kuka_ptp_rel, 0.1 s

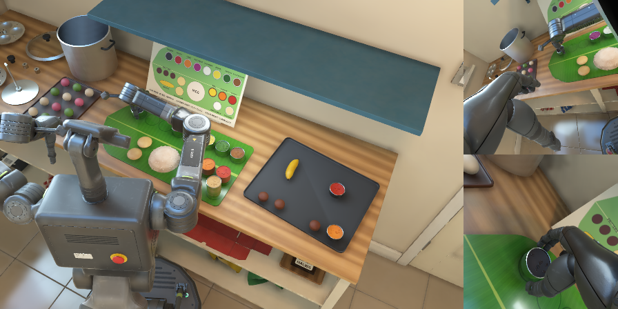R joints 94 6 -87 68 51 -71 63, 649 44 34, 1 0 -100, 100 8 1, 66, tips 15 6 124, 24 87 125, 6 88 126, -10 40 65, -22 39 59. L joints 153 49 -65 136 126 -107 95, 225 159 324, 0 0 -100, -100 0 0, 96, tips 15 12 123, 21 -106 124, 4 -106 125, -13 -107 122, -28 -104 102. Torso joints 185. Base. Camera -517 -369 1307, 60 1 -80, 5 -100 3

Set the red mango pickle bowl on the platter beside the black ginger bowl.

R: PTP_REL {A1 0.14, A2 -0.05, A3 0.12, A4 -0.11, A5 0.13, A6 -0.10, A7 -0.16}
R: GRIP(66.5)
R: SET_ring({ring_x 0.0, ring_y -0.1, ring_z 1.3})
